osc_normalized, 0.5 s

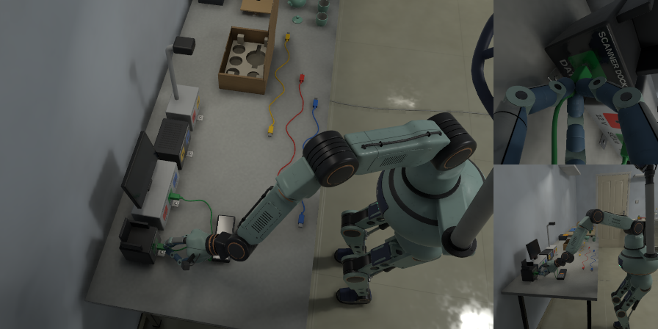R 708 255 57, 86 -8 -50, 18 -88 44, 5, tips 0 -10 147, 7 4 146, -11 6 147. Base. Camera 446 743 1338, 4 -53 -85, -100 -9 1

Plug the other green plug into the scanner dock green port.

[0.046, -0.014, 0.018, 0.000, 0.000, 0.000, 1.00, 0.000, 0.000, 0.000, 0.000, 0.000, 0.000, 0.000, 0.000, 0.000, -0.002, 0.000, 0.001]
